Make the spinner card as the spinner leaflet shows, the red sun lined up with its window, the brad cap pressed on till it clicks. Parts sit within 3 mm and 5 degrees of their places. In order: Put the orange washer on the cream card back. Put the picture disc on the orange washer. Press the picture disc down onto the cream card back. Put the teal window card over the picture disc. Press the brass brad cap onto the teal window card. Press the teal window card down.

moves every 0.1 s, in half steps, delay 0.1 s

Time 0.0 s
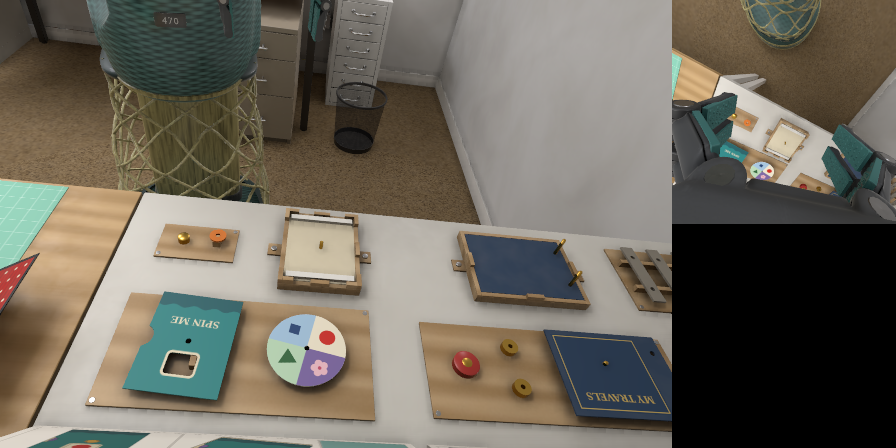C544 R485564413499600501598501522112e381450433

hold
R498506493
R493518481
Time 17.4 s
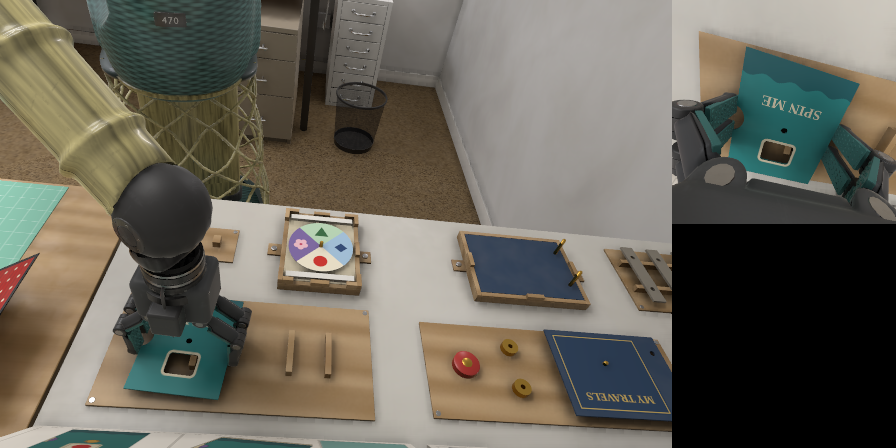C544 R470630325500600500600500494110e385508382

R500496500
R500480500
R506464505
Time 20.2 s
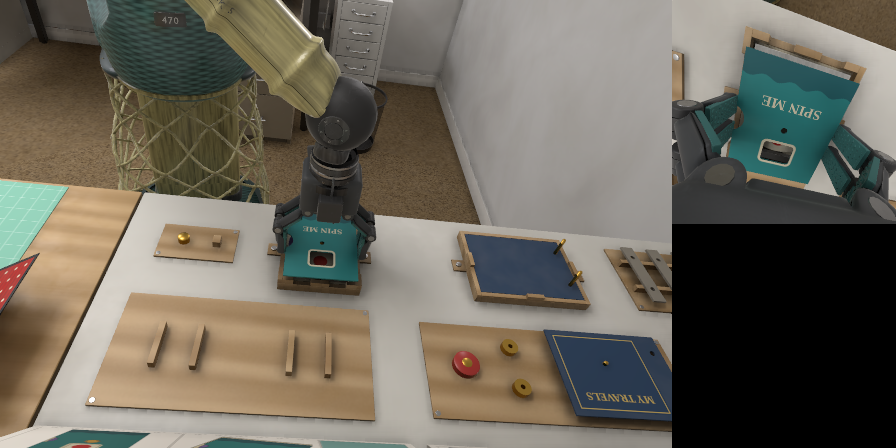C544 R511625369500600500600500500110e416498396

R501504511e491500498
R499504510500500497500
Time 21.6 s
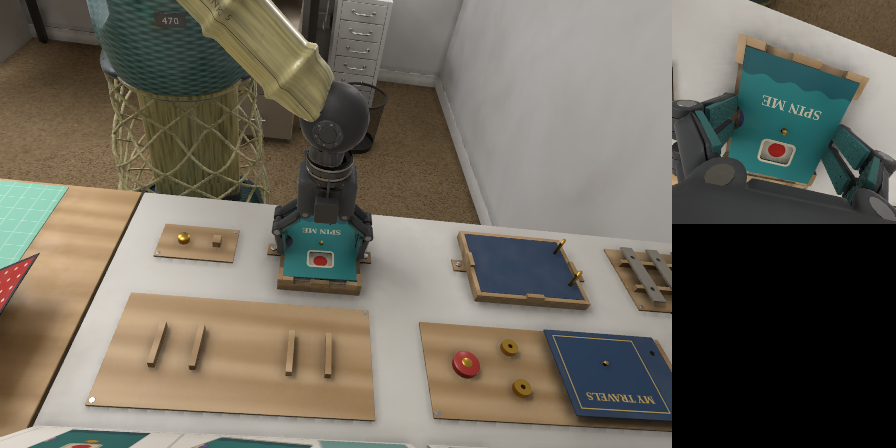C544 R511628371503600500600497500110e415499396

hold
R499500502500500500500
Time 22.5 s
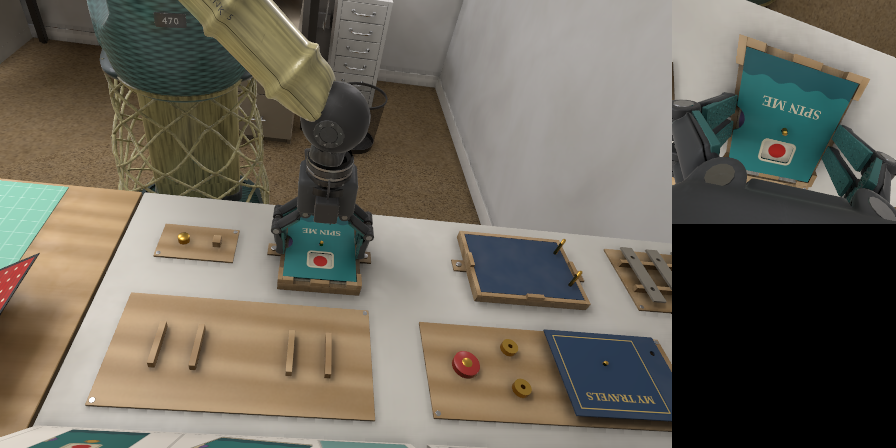C544 R511626371502600499600498500112e414496397

R438464502502500501460e440464499
R413472499502500501460e429460500
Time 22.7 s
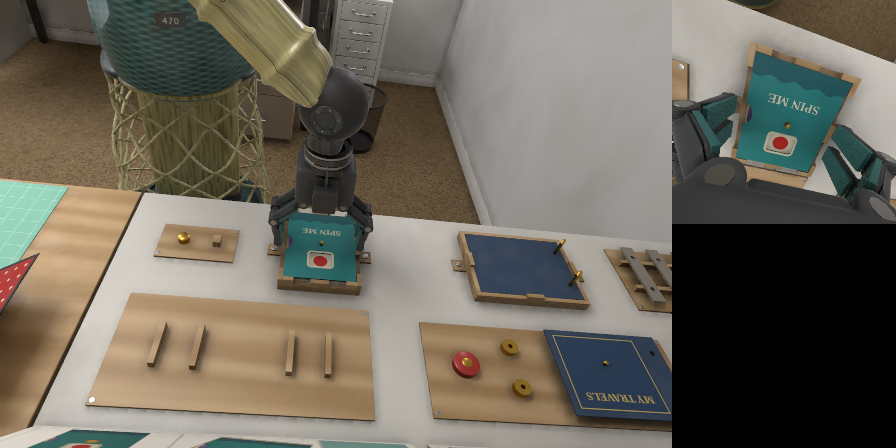C544 R506622371502600499600498500112e408492397

R404484502502500501460e426462500
R401490502500500503460e423466500
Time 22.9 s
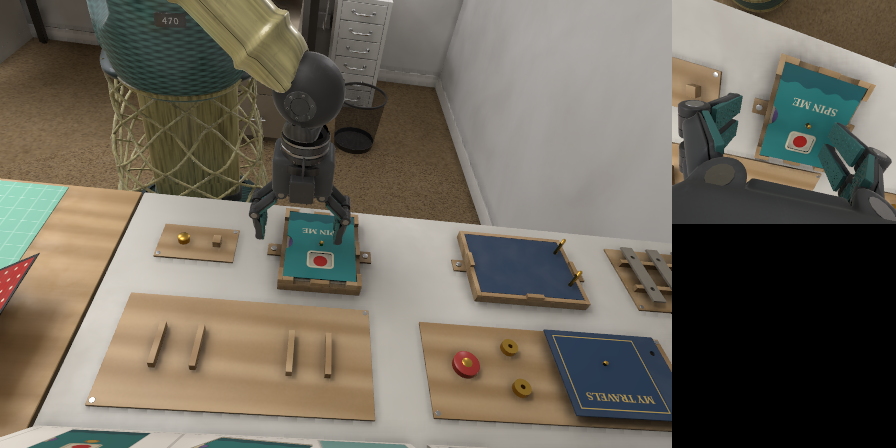C544 R496619371502600500600498500081e400488397

R399494500500500503467e425470501
R398498499e424474503
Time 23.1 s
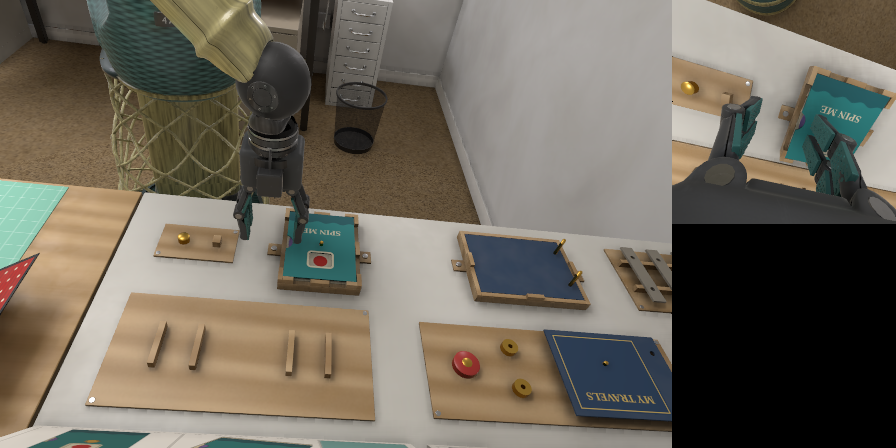C544 R486618371501600499600499500047e392485397

R399500500e425476504
R404506502e431482504
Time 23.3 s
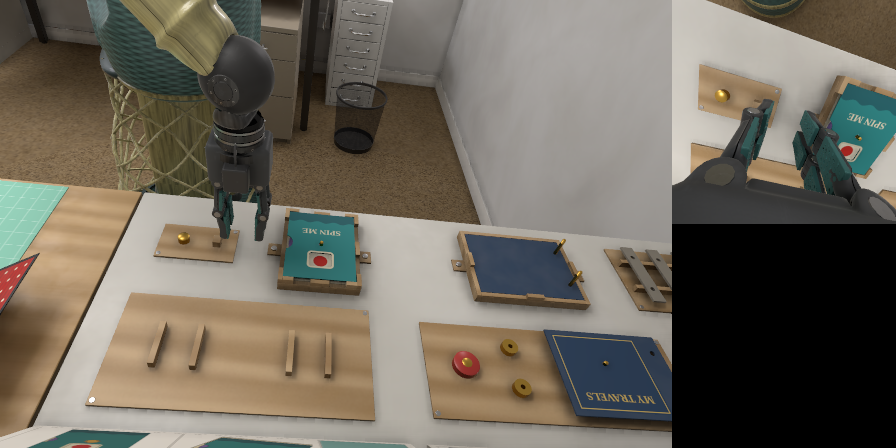C544 R475618371501600499600499500038e384482397

R411512500500498503500e441488502
R435518499
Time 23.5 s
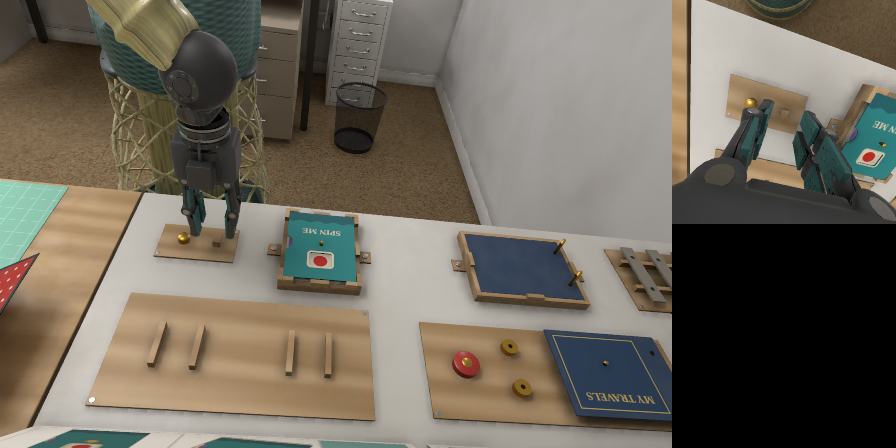C544 R465619371501600499600499500038e377480398

R460522500
R485514503
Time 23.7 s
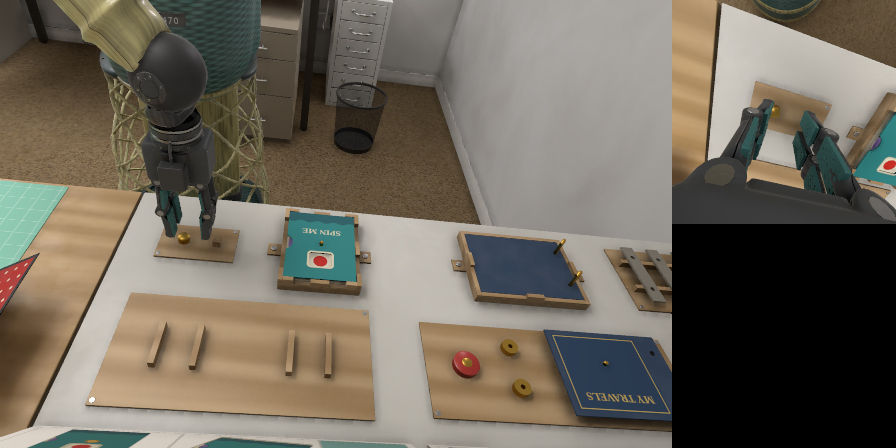C544 R458621370501600499600499501038e374480397

hold
R500500500
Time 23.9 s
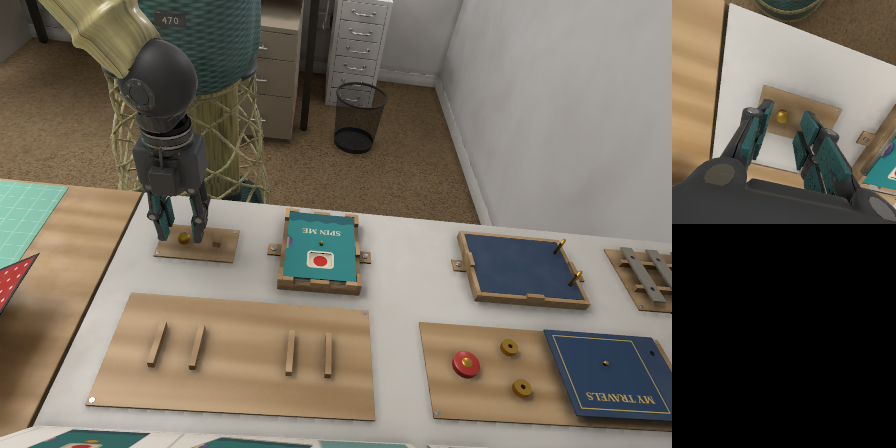C544 R457622371501600500600499501038e374480397

hold
hold
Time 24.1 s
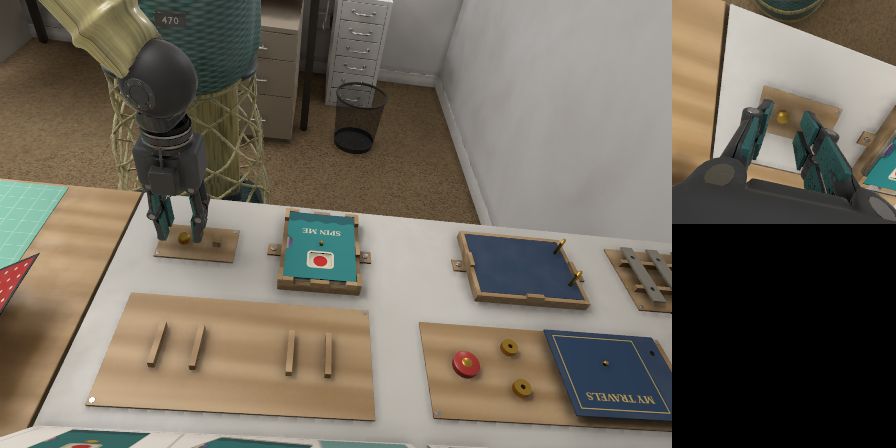C544 R457622371500600500600500501038e374480397

hold
R499514502
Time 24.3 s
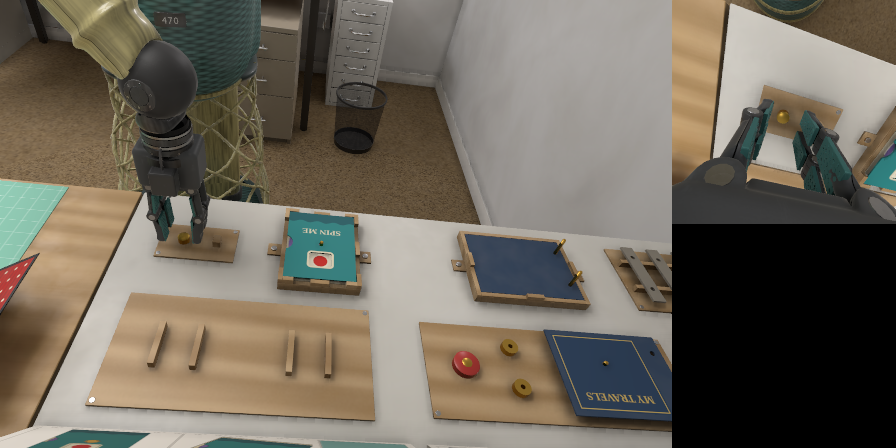C544 R457622371500600500600500501038e374480397

R497528500
R498528499
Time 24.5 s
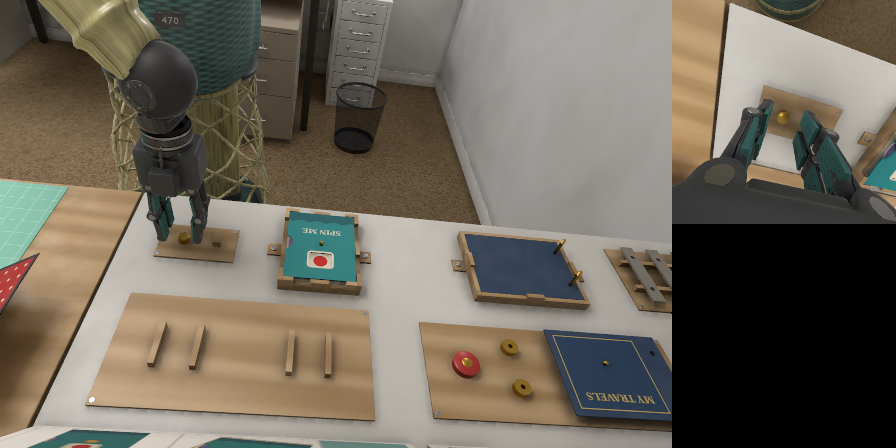C544 R457624371500600500600500501038e376482396

R500516500
R500506500
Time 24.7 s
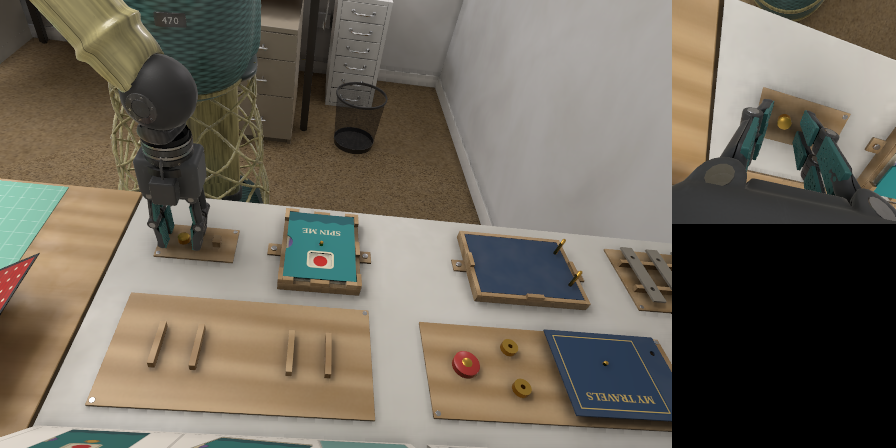C544 R457627371500600500600500501038e377483396

R500502500
hold
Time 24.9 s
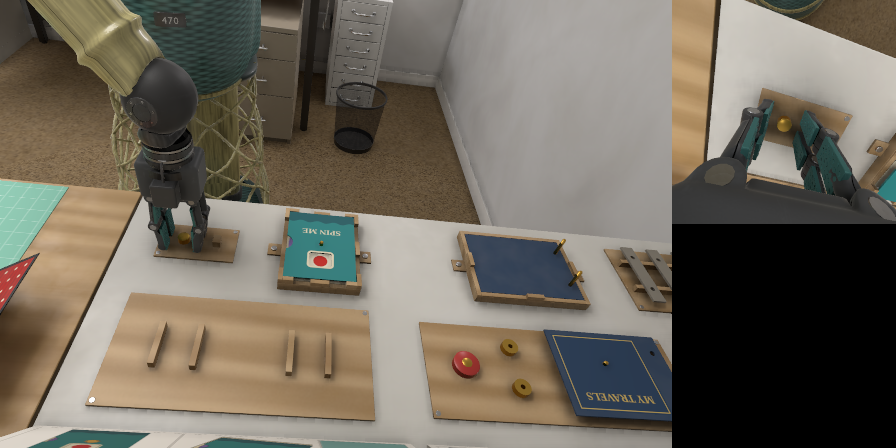C544 R457628371500600500600500501038e377483396

R500500500502500501469
hold
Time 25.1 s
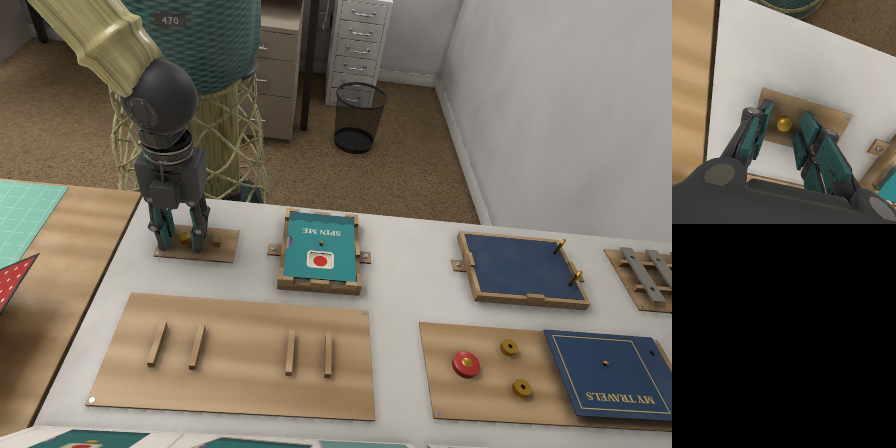C544 R457628371500600500600500501038e377483396

hold
hold
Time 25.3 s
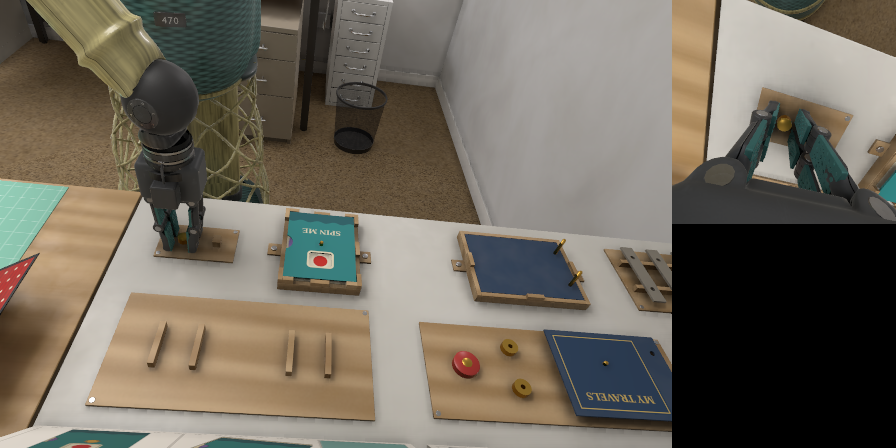C544 R457628371500600500600500501014e377483396

R500498503
R500484503e489494504
